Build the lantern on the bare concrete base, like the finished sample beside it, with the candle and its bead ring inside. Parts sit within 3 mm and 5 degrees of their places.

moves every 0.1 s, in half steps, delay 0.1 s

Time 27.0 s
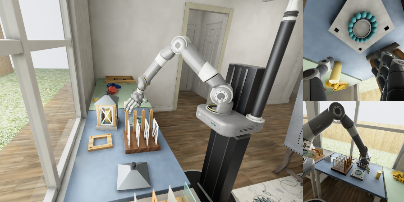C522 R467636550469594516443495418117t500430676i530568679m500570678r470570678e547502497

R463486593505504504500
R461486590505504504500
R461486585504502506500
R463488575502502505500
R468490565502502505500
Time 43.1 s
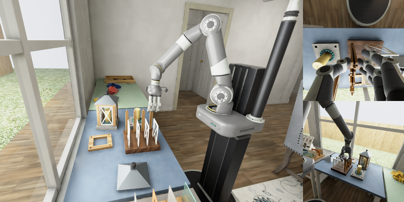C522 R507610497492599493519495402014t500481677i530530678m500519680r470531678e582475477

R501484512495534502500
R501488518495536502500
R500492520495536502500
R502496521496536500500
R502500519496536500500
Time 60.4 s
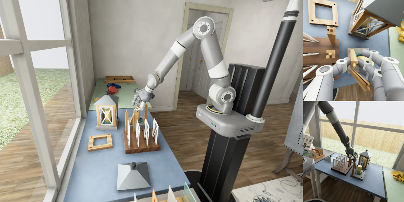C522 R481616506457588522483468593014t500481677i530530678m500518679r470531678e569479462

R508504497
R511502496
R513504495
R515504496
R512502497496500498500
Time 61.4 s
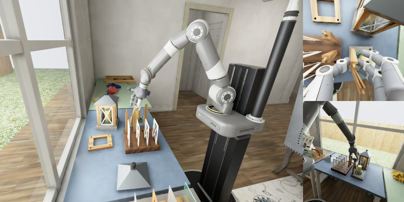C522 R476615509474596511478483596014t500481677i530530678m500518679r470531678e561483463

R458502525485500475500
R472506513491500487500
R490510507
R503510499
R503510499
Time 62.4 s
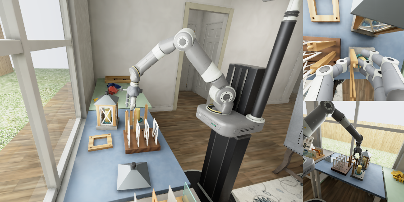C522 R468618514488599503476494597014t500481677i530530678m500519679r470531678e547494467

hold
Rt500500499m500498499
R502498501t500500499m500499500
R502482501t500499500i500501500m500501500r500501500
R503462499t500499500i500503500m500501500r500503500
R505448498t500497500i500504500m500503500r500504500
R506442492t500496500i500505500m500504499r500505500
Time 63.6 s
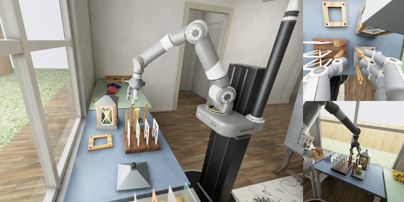C522 R473600503483599502478494597039t500468676i530537678m500531678r470538678e562483462

R526526448497500505500i500495500r500494500
R516534470
R506532487
R502522496
hold
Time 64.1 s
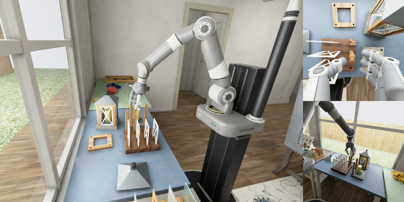C522 R478606490479598501478494597040t500467676i530531678m500531678r470531678e567480458

R504500500
R504498500499500502500
hold
hold
hold
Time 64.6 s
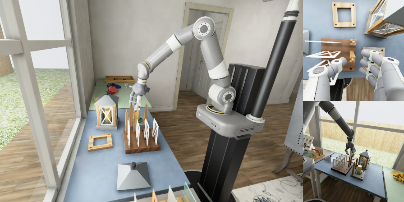C522 R478606490479598501478495597040t500467676i530531678m500531678r470530678e567480459

hold
R503516499500502500500
R503532499500504500500
R502540501
R504540500498502499500
R504534500
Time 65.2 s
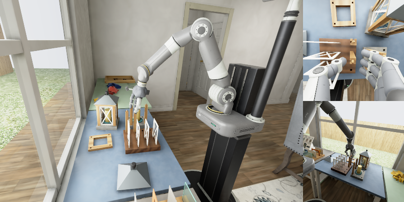C522 R478612491479598501480495598040t500467676i530531678m500531678r470530678e564481459

R503528499
R502514501
hold
R503500499
hold
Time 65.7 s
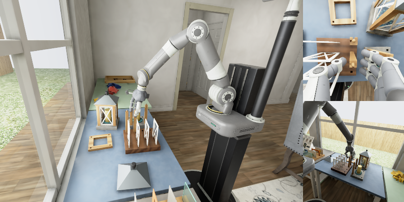C522 R478618491479598500480496598040t500467676i530531678m500531678r470530678e560483460

hold
hold
Rt500514500m500491500
hold
Rm500490500
Rm500491500
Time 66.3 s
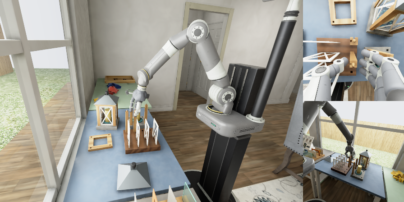C522 R478618490479598500480496598027t500475676i530531678m500525678r470530678e560483459

hold
Rt500502500m500493499
Rt500504499m500491498
Rt500506499m500489497
Rt500507498m500487496
Rt500509497m500486495
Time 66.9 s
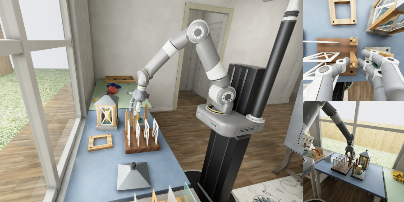C522 R478618490479598500480496598015t500480677i530531678m500518679r470530678e560483459

Rt500510496m500486494
hold
R502498501
R503484499
R503468499
R503458499499500502500
R501450503
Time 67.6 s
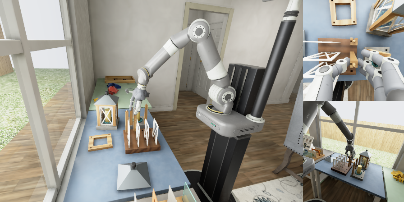C522 R478614490479598500480496598014t500480676i530531678m500518679r470530678e563482459

R501432503497500503500
R499414506494500504500
R491408520491500505500
R477414536491498505500
R459442556491498505500
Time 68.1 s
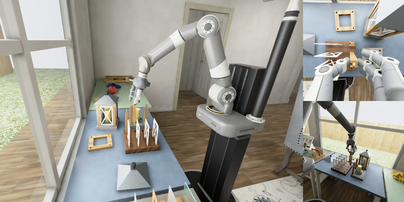C522 R477594492475597496480499598014t500480676i530531678m500518679r470530678e573477461

R446470574489498506500
R445498585488498508500
R451516592488500508500
R466522597490500508500
R483524603489500510500
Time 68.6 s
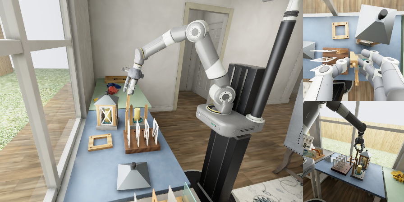C522 R463587512471595486478508597014t500480676i530531678m500518679r470530678e561484471

R505522604489500510500
R520524604490500508500
R532530598490500508500
R533542590490500508500
R530558573492500507500
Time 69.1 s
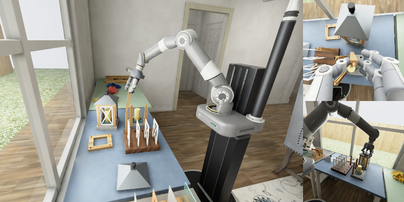C522 R464593540465590476477517596014t500480676i530531678m500518679r470530678e554494491

R523568550495500506500
R514562526496500505500
R509550504
R504534491
R503520493502500501500
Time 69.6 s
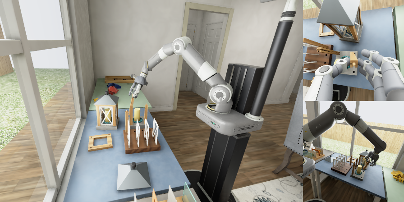C522 R469610554461587470475522594014t500480676i530531678m500518679r470530678e551502503

R503514499
R504512502
R502508501
hold
hold
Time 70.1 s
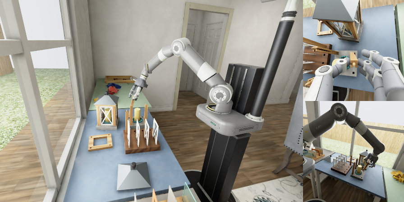C522 R469614554461587470475521595014t500480676i530531678m500518679r470530678e550504504

hold
hold
hold
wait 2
R503500495
hold
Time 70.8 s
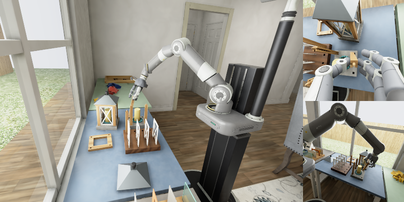C522 R469613554461587470475521595014t500480676i530531678m500518679r470530678e550504504

hold
hold
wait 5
R500504509498500504500
R499508517497500505500
R499510513
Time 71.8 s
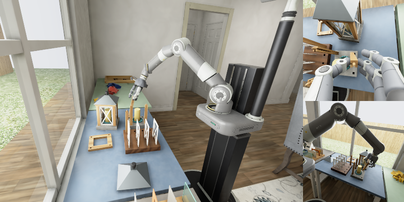C522 R469614554460587470475521594014t500480676i530531678m500518679r470530678e550504505

R499508502499500502500
R502508496
R503508497
R504506500
R505504503
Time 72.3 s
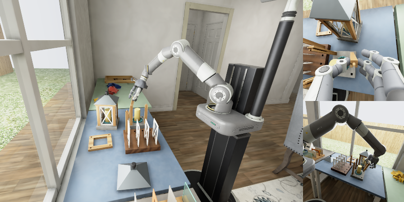C522 R468616556459586469475522594014t500480676i530531678m500518679r470530678e550506507

R506502505
R507502508
R509502509
R508500506503500499500
R496496485512500492500
